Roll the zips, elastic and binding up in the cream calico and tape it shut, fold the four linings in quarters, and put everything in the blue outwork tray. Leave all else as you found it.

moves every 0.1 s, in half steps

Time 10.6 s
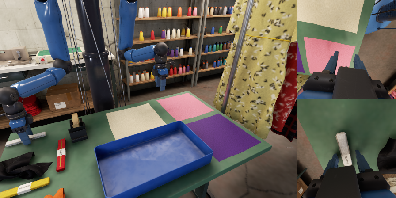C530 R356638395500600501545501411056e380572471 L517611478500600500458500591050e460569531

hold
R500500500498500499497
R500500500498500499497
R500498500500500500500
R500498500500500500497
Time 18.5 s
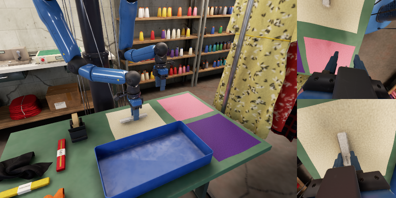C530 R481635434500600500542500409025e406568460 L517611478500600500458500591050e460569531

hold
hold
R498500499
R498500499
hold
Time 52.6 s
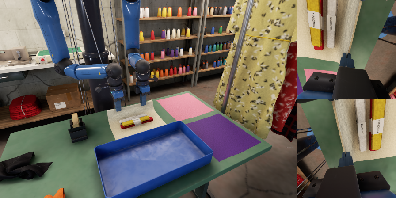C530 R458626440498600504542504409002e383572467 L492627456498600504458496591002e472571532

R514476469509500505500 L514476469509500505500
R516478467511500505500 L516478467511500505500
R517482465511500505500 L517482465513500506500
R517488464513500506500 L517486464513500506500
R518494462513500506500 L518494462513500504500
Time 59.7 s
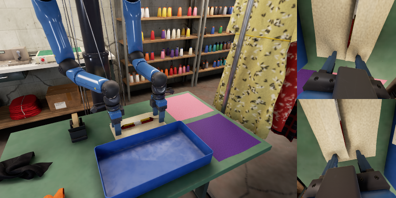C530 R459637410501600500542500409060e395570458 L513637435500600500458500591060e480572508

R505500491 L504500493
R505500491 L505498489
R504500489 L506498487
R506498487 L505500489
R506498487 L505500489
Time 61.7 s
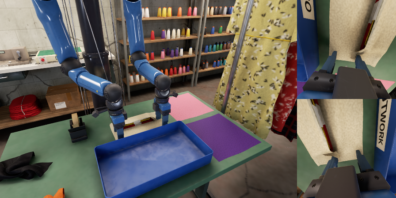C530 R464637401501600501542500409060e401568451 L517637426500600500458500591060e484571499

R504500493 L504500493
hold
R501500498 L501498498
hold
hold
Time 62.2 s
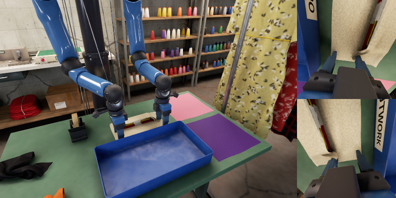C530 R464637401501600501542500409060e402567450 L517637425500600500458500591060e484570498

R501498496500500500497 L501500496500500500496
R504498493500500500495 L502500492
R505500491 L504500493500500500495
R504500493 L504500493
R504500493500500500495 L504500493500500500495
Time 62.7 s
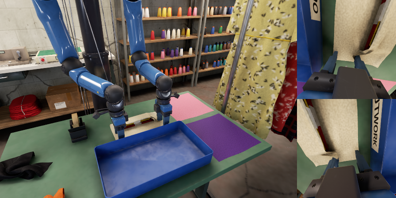C530 R465637399501600501542500409050e404567449 L518637424500600500458500591053e485570496

R502500492 L502498492500500500495
R502500492500500500497 L502498492500500500495
R504498495500500500495 L502500492500500500495
R504498495500500500497 L504500493500500500495
R502500494500500500495 L504498495500500500495
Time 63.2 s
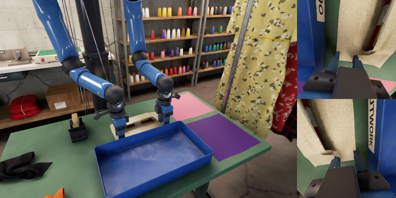C530 R466637397501600501542500409040e405566447 L519637422500600500458500591040e486569494

R502500494 L504498495
R502498494500500500497 L502500494498500499496
R504494495 L500496494
R507488498498500499497 L496490493500500500497
R511482499 L494482492
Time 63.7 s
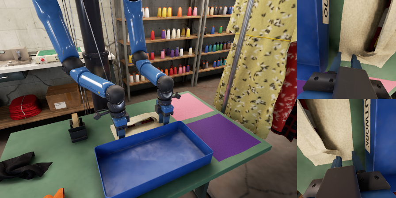C530 R467636396501600500542500409034e406565446 L519636420500600500458500591033e487569493

R512476502500500500496 L490476491500500500497
R514470502 L489472488
R514468502 L488472490
R508480502 L492482493
hold
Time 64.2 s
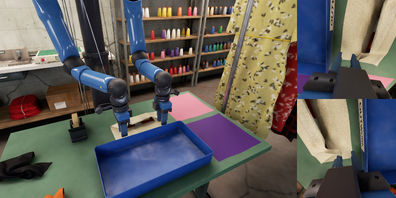C530 R470629396501600500542500409030e408565446 L516630417500600500458500591030e486569492

L500498500
hold
R498500499
R490502499
R479502500
R475502501
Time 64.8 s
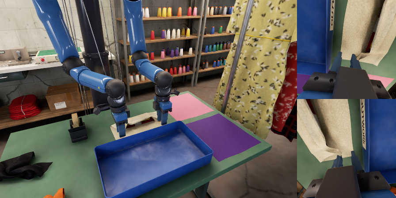C530 R467630396501600500542500409030e406565447 L516630417500600500458500591030e486569492

R474502503
R474502503
R475502501
R475502501
R477502501
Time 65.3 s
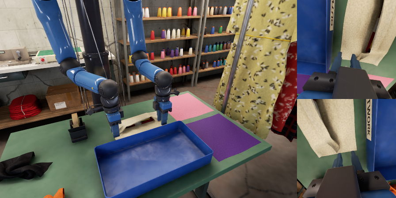C530 R460630396501600500542500409030e401568450 L516630417500600500458500591030e486569492

R485502502
hold
hold
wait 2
R500484506500500500507 L493490510500500500506
R500470515500500500514 L485482523500500500513
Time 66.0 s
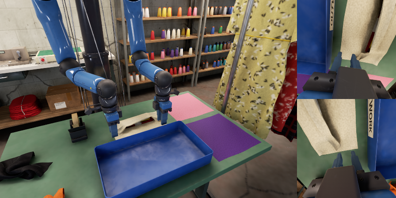C530 R459630397501600500542500409030e399568451 L516629418500600500458500591030e486569493

R502468521 L481480528
R504474526500500500520 L479482527500500500520
R508482528 L478488523
R511490526500500500508 L478492523500500500509
R514496529 L478496523
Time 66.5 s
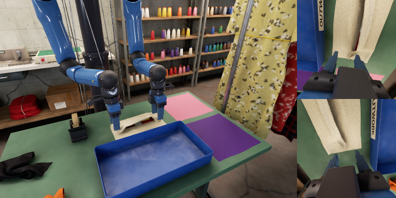C530 R461623404501600500542500409053e398569454 L510625425500600499458501591053e482571500

R519498535502500501504 L475500520502500501503
R524500539 L473502521
R529504542500500500503 L471500520500500500504
R534506546 L469502520
R536508547 L470502516
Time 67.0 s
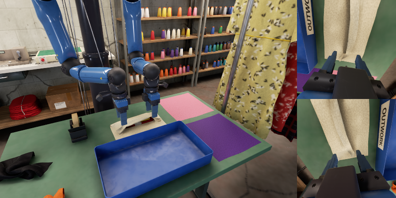C530 R468624415500600500542500409060e399569457 L502625431500600500458500591060e479572507

R522506530 L480502511
R507502511
hold
hold
R502510499 L497508497
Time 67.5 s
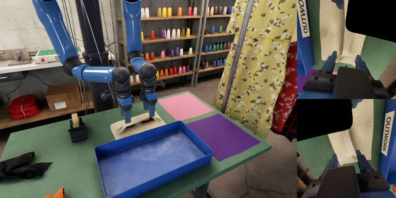C530 R471625418501600500542500409060e400569457 L500625432500600500458500591060e478572509

R506520500 L493518496
R508522500 L492520493
R506518500 L492518491
R505514497 L494514492
R505510497 L498508493
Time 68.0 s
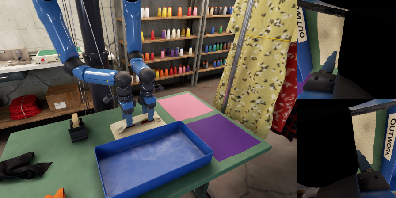C530 R472630418501600500542500409060e402569457 L498630430500600500458500591060e479572508

R504506495 L500504492
R504500493500500500497 L502500492500500500497
R505498489 L505500491
R506500487500500500496 L508500488
R507500483 L507500485
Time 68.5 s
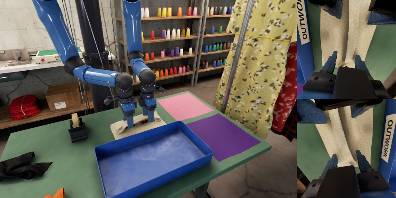C530 R474631416500600500542500409060e404568455 L499631427500600500458500591057e479572505

R508500481 L507500483500500500497
R508500481 L508500481
R508498481500500500497 L508498481
R507498483 L508498481
R509498484 L509500484500500500497
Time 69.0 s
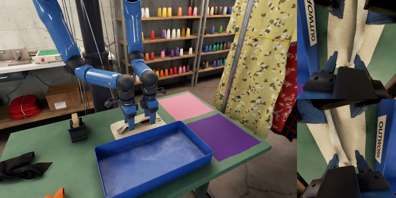C530 R476631411500600501542500409053e408566452 L501631422500600500458500591054e481571500

R509500484 L509500484
R507500483500500500497 L507498483
R507500485 L506500487
R506500487498500499497 L505500489498500499495
R503504490 L504502489
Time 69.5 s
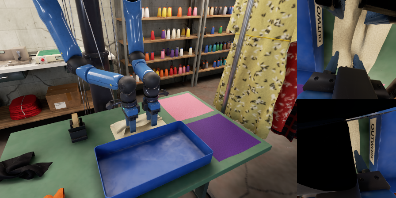C530 R478631406500600500542500409047e411564449 L503631418500600500458500591046e482570496

R502506492500500500496 L502506492500500500497
R504508495 L502510494
R504512495500500500497 L504512495500500500497
R504512495 L504512495
R502512492500500500497 L504510493500500500496
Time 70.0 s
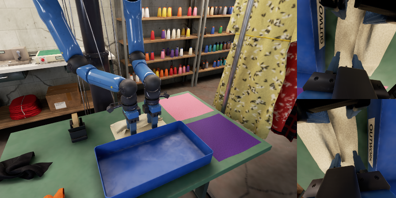C530 R479634405500600500542500409040e412563448 L504634416500600500458500591040e483570493

R502508492 L504508493
R502506492500500500496 L504506493500500500497
R502504492 L504504493
R501504490500500500497 L506504494500500500497
R499502489 L509502492
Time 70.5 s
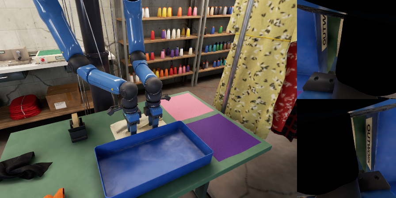C530 R480636402500600500542500409030e414562446 L506636414500600500458500591030e484569491

R499500491 L509502492
R499500496
hold
hold
hold
hold
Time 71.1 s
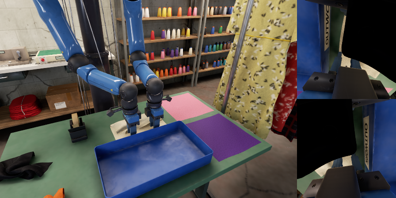C530 R479636401500600500542500409030e414562445 L507636413500600500458500591030e484568490

R496500493500500500497 L509500499500500500497
R492500485500500500494 L516500496500500500495
R493500483 L516500496
R493502488 L511502497
R496502493 L507502498
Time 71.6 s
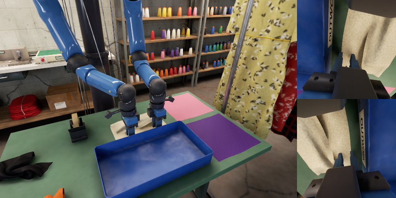C530 R478636398500600501542500409024e414561444 L510637413500600500458500591025e485568488

R499502496 L504502499
R501504498 L502504499
R501508498 L501506498
R501510498 L500508500
R498508499 L500508500
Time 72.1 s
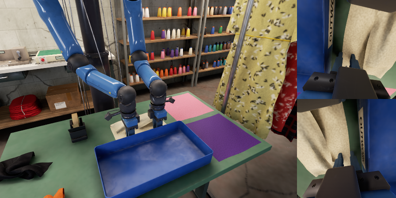C530 R478638397500600501542500409024e415561443 L510638412500600500458500591025e486568487

hold
R499502502 L500502500500500500497
L500502500500500500509
R500502500
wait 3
R499502502500500500497 L499502502500500500497
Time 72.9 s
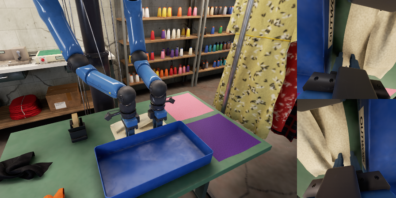C530 R478638397500600500542500409024e415561443 L510638412500600500458500591024e486568487

R499502502500500500495 L499502504500500500495
R499502504
L499502504
R496502505 L499502504500500500496
R497502503500500500495 L496502505
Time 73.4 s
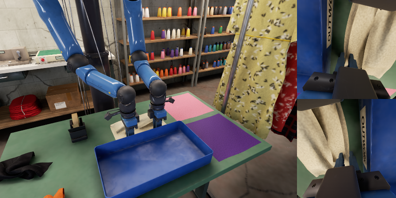C530 R477638398500600500542500409014e414561443 L510638413500600500458500591015e486568488

R499502504 L497502503500500500497
R499502504500500500495 L499502504500500500495
L499502504500500500497
R499502504500500500497 L499502504500500500497
hold
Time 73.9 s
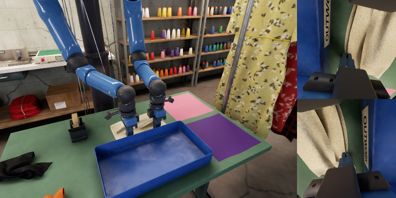C530 R477638399500600500542500409002e414562444 L510638414500600500458500591005e485568489

R497502503500500500505 L499502502500500500497
L499502504
R497502503500500500497 L498502506
hold
R498502506 L497502503
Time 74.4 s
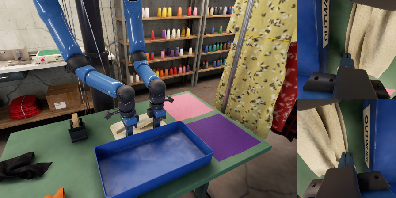C530 R477638399501600500542500409004e413562445 L509638415500600500458500591002e485569490

L499502504500500500504
hold
hold
R498502499
R498502499502500501504
hold
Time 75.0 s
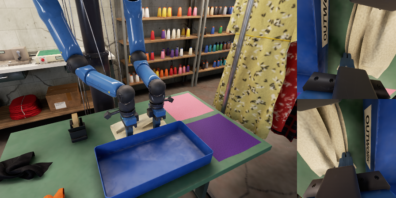C530 R477638400500600500542500409002e413562445 L509638415500600500458500591002e485569490

hold
R498488501496500499500 L499490502498500499500
R497476503494500498500 L497476503496500499500
R498468508495500496500 L496470507495500496500
R495468511493500496500 L495472509493500496500
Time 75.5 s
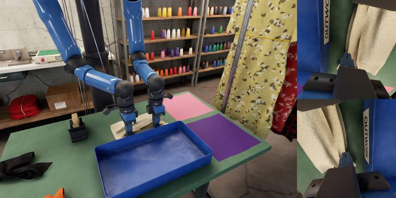C530 R476633401503600497542496410002e410564447 L509634416502600496458504591002e484570493

R494472513489500496500 L494472513489500495500
R493474515487500496500 L493472515487500494500
R492476519487500494500 L492476519487500494500
R490478520486500491500 L492480520485500493500
R489482524483500493500 L489482522483500493500
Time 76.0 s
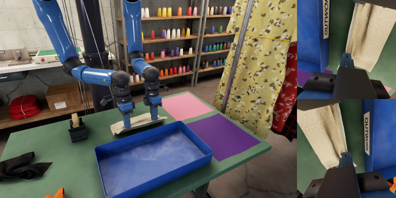C530 R474626405508598484542482411002e401569455 L507627421508598483459518589002e480572505

R489484524483500493500 L488484526483500493500
R488488526483500493500 L487488528483500493500
R487492528483500493500 L487492528483500493500
R488496526484500491500 L488496526484500491500
R489500524484500491500 L489500524484500491500
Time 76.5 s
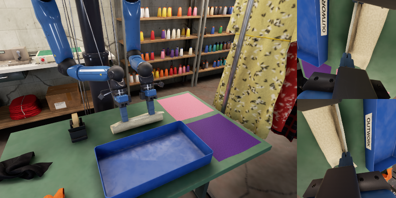C530 R470624413515594469539465415002e390572464 L503624428515594468461535585002e475572522

R489504522483500493500 L489504522483500493500
R489506522485500493500 L492506520483500493500
R492508519485500493500 L492510519485500493500
R493512517487500494500 L493512517487500494500
R493514515487500494500 L493512515487500494500
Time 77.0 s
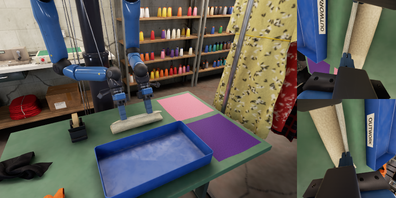C530 R468626418521587456537451421002e381572469 L501627433521587456463549579002e472570536

R495512511487500494500 L495512511487500494500
R495510509491500495500 L495510509491500495500
R496508505 L496508507494500498500
R497506503496500499500 L499506504496500499500
R499504502496500499500 L499504502496500499500
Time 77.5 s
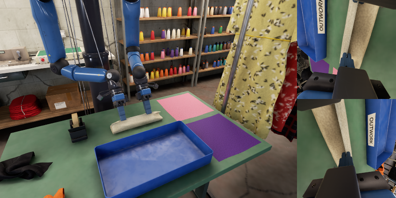C530 R467629420524583450535445424002e376572470 L500629435523583450465555576002e472568542

L499502502
hold
hold
hold
R500498500502500501510 L501498498504500501510
R501496498506500502516 L501496498508500502516
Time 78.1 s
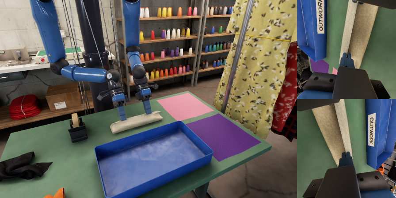C530 R467629420524584451535445424002e376572470 L500629435523584450465555576002e472568542

R501494496507500504500 L501494496508500502500
R501496496509500505523 L501494496507500504524
R501496498509500505500 L501496496507500504500
R502496499509500505506 L502496499509500505519
R503498497511500505500 L502498499513500506500
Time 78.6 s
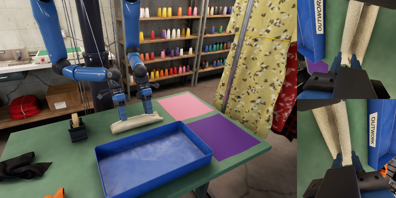C530 R468627419520588457537453420032e380572469 L500628434520588457463547580032e472569538

R501498498515500507506 L501498496515500507506
R501498498517500507500 L501498498517500507500
R501498496517500507506 L501498498517500507506
R501498498517500507500 L501500498517500507500
R501498498517500507506 L501498498517500507506
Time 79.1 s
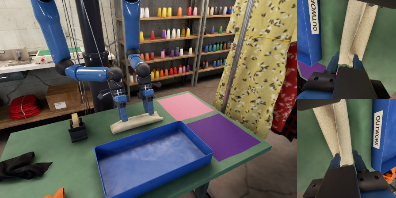C530 R468627418514595471540468414044e386572466 L501628434514595471460532586044e473571529

R501500498516500509500 L501498498517500507500
R501500498516500509503 L501500498517500507503
R500500500517500507500 L501500498517500507500
R500500500517500507504 L501500498516500509504
R500500500517500507500 L500500500516500509500
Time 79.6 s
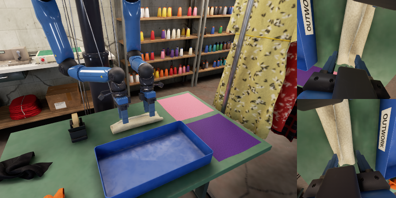C530 R468627418507599487542485411057e393571462 L501628433506599486458516590057e476572519

R500500500516500509503 L500500500519500508503
R500500500516500509500 L500500500519500508500
R500500500515500507500 L500500500515500507500
R500500500510500503500 L500500500509500505500
hold
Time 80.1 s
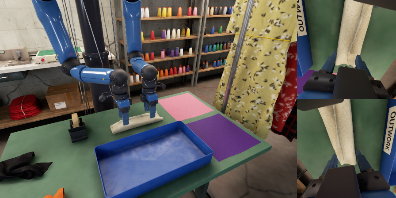C530 R468627418501600500543500410060e398570458 L501628433500600500458500591060e478572510

R499498502
L499498502
hold
hold
R506508506 L490506499
